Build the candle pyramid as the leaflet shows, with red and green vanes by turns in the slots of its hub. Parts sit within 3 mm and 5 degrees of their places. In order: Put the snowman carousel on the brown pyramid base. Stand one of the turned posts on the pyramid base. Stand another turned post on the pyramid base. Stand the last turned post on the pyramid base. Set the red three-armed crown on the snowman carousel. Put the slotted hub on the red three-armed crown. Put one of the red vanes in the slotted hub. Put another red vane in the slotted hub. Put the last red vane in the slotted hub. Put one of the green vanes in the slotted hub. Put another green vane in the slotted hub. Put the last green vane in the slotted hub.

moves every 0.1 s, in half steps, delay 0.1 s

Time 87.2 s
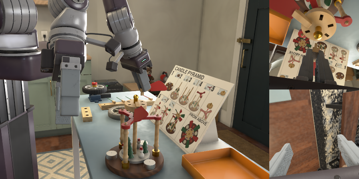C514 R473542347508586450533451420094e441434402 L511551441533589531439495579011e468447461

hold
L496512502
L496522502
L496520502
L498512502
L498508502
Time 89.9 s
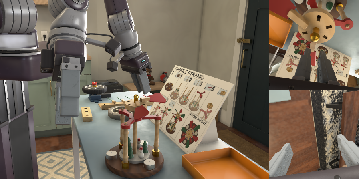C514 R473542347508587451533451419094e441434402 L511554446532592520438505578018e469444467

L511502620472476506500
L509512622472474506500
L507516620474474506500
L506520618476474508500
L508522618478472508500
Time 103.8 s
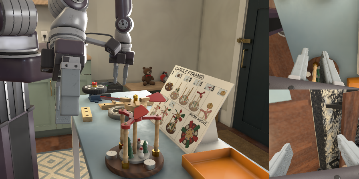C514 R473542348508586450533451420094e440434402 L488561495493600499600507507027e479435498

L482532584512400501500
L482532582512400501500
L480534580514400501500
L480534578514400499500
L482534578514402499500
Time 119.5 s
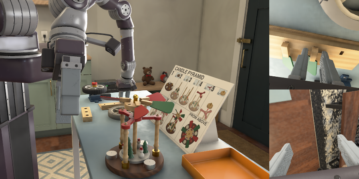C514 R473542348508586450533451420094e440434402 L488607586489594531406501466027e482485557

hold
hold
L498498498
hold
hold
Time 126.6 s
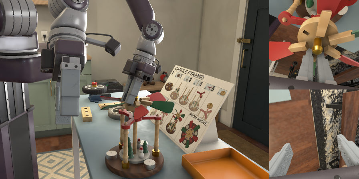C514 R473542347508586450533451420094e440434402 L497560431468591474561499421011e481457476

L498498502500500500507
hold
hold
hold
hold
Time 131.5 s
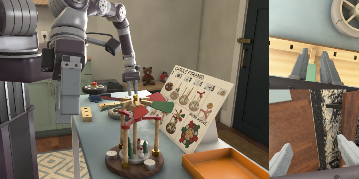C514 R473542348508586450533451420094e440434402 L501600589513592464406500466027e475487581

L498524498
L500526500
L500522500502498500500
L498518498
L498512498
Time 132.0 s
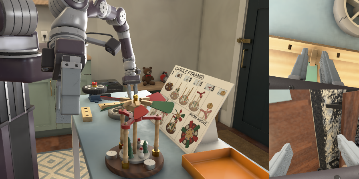C514 R473542348508586450533451420094e440434402 L501606590513593465406500466027e475492581

L498506498
hold
hold
L500496498500500500473
hold
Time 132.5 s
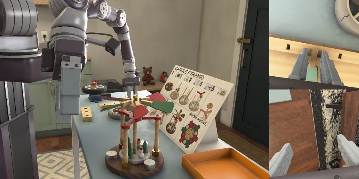C514 R473542348508586450533451420094e440434402 L501608589514593465406501465027e475494581

hold
hold
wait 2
L498484498506500502500
L498468496512500503500
L497456492512502505500
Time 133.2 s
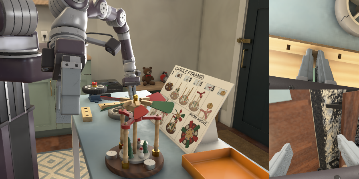C514 R473542348508586450533451420094e440434402 L501607589513593467406501465011e476492581

L499452480510502505500
L498448450511504509500
L498444416509506511500
L496444394509506513500
L496446384507506514500
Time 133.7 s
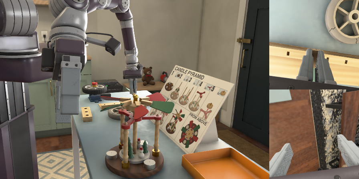C514 R473542348508586450533451420094e440434402 L501594579507597477405499468011e481474572

L495450378505508512500
L495454378505508510500
L495456380503506510500
L495456378501506508500
L497456378500506506500
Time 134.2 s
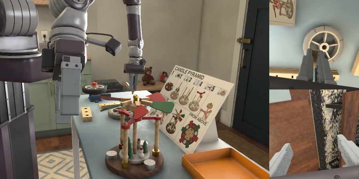C514 R473542348508586450533451420094e440434402 L501581547496599484404491473011e489457548

L497458378498506504500
L499458378498506502500
L499460376496506502500
L501460376494504500500
L501462376494504498500
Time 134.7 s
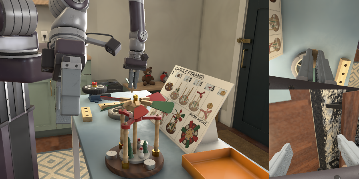C514 R473542348508586450533451420094e440434402 L501570514492599486403489478011e490446520

L501462376492504497500
L503462375492504495500
L505464373490504495500
L505464373489504493500
L505466373487504491500
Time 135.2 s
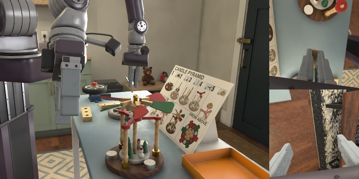C514 R473542347508586450533451420094e440434402 L501561480495598482402491482011e482439499

L505470375487504489500
L506476391487502489500
L504482414489502491500
L502492440491500493500
L503500462494500494500
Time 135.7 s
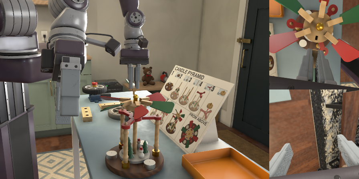C514 R473542347508586450533451420094e440434402 L502554450503596474401499486011e474438485

L503502482
hold
L498498500498500500500
hold
hold
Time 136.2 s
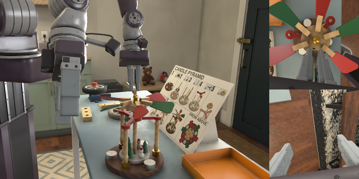C514 R473542347508586450533451420094e440434402 L503554444505596471401501486011e474439483

hold
hold
L498498504
L498498506
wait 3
L498504502
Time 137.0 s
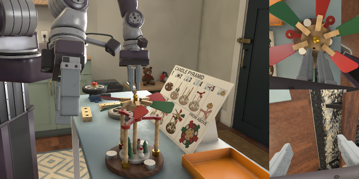C514 R473542347508586450533451420094e440434402 L503554445505595471401501486011e474439483

L498510502
L498510502
L498508502
L498506502
L500504502
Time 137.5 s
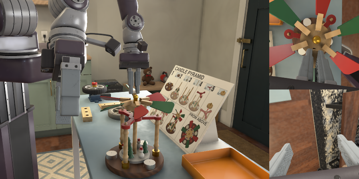C514 R473542347508586450533451420094e440434402 L503557445505595471401501486011e474441483

L498504502
L498506502
L498508502
L498510502
L498510502500502498500
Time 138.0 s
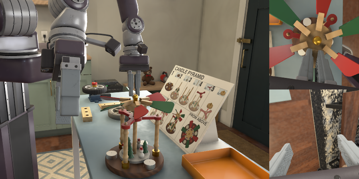C514 R473542347508586450533451420094e440434402 L503559444505595471401501486011e475443482

L498508502
L498504504
hold
L498500502
hold
L498500502500500500510
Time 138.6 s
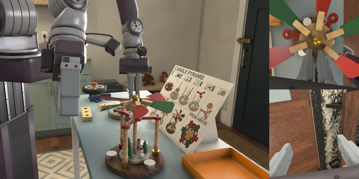C514 R473542347508586450533451420094e440434402 L503561444505595471401502487011e476444482

L498500502500500500507
hold
hold
hold
hold
L498476506
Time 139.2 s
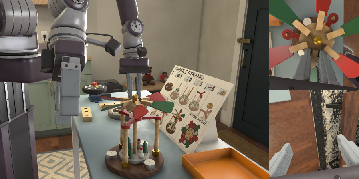C514 R473542347508586450533451420094e440434402 L503561444505595471401502487018e476444482

L501456516500496498540
L510452553502480494540
L517460597505464492540
L519470623507454491536
L521478631509450491500
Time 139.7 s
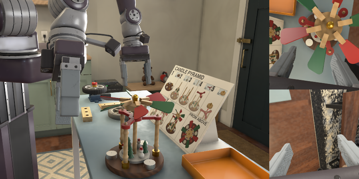C514 R473542347508587450533451420094e440434402 L506551459515595474405506469088e471436490

L522484635511448491500
L522486637513446491500
L520488637515444491500
L520490637515442489500
L518490639517442489500
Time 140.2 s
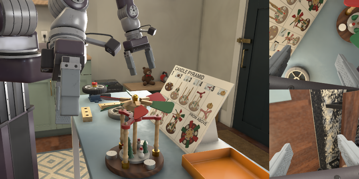C514 R473542347508587450533451420094e440434402 L512546494531595494432517429094e467429505

L516490639517442489500
L516490639517442489500
L518490637519444489500
L515490629519448491500
L512490613517454491500
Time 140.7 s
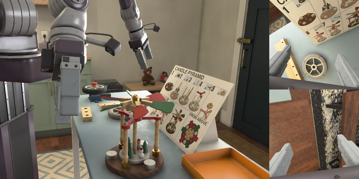C514 R473542348508586450533451420094e440434402 L517544528535591521474531409094e469428515

L508490586514466493500
L506492556510478495500
L502496528506488498500
hold
hold
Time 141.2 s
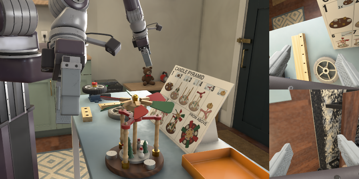C514 R473542348508586450533451420094e440434402 L519542547532587539501540408094e473429521

hold
hold
hold
hold
hold
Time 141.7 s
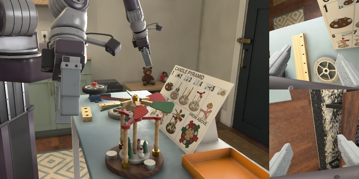C514 R473542348508586450533451420094e440434402 L519542547532586539501541409094e473430521

hold
hold
hold
hold
hold
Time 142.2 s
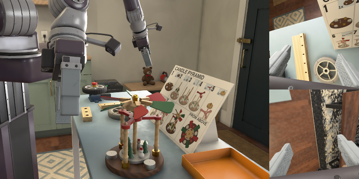C514 R473542348508586450533451420094e440434402 L519542547532586539501541409094e473430521

done
